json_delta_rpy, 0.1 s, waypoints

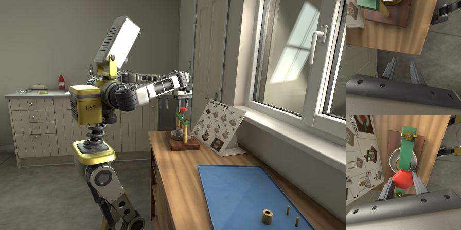R 536 20 237, 0 0 -100, -100 6 0, 46. L 548 265 202, 0 0 -100, -88 47 0, 36. Base. Camera -328 -1094 546, 56 79 -24, 82 -57 3

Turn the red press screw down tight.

{"right": {"position": {"x": 0.3, "y": 1.1, "z": -0.3}, "rotation": {"roll": 0.0, "pitch": 0.0, "yaw": -41.1}, "grip": 0.33}, "left": {"position": {"x": 0.1, "y": 0.3, "z": -0.3}, "rotation": {"roll": 0.0, "pitch": 0.0, "yaw": 0.7}}, "base": {"forward": 0.0, "left": 0.1, "turn_left": 0.0}}
